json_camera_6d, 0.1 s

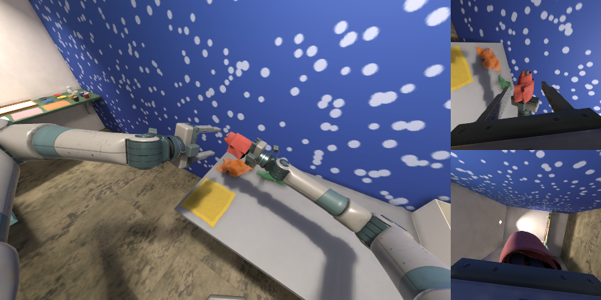R 17 -58 685, -78 -53 35, -15 69 71, 6. L -45 -32 566, 56 -14 82, 26 -91 -33, 85. Base. Head 3 40. Camera 851, 0 -76 -65
{"right": {"position": [0.017, -0.058, 0.685], "rotation": [0.614, -0.496, 0.614, -0.148, 0.692, 0.707], "gripper": 0.006}, "left": {"position": [-0.045, -0.032, 0.566], "rotation": [-0.788, -0.397, 0.471, 0.260, -0.907, -0.331], "gripper": 0.085}, "base": [0.000, 0.000, 0.000], "head": [0.052, 0.701]}

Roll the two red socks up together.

{"right": {"position": [0.017, -0.058, 0.685], "rotation": [0.614, -0.495, 0.615, -0.148, 0.693, 0.706], "gripper": 0.005}, "left": {"position": [-0.039, -0.043, 0.554], "rotation": [-0.788, -0.395, 0.471, 0.336, -0.919, -0.209], "gripper": 0.082}, "base": [0.000, 0.000, 0.000], "head": [0.051, 0.702]}
